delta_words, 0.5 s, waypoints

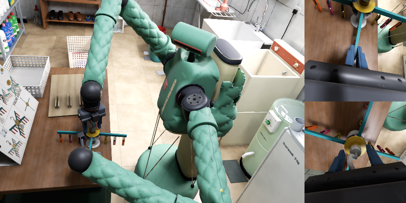R -169 823 796, 0 100 0, 82 0 57, 56. L -160 856 658, -4 76 65, 100 0 6, 7. Base. Camera 1770, 8 62 78, 99 -13 0

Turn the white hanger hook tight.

R right 0 ccw 60 L right 0 tipaway 0 close 7 B500500500
